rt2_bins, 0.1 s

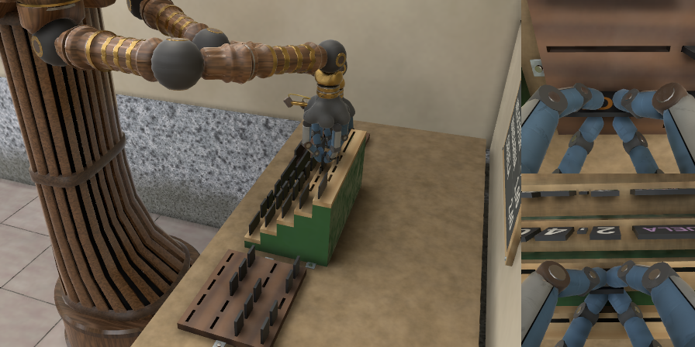R 772 -103 189, 0 -1 -100, 78 63 0, 8, tips 0 -14 177, 12 -3 177, -1 13 177, -13 1 177. L 756 207 59, 7 0 -100, -64 77 -5, 23, tips 0 21 179, 21 0 179, 0 -21 179, -21 0 179. Base. Camera 972 -1360 880, -25 82 -51, 96 29 -1

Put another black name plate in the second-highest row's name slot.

0 128 128 128 128 128 128 242 128 128 128 129 128 128 128 129 128 127 128 128 128 128 127 128 128 128 235 128 126 128 126 128 128 128 129 128 131 128 128 128 128 128
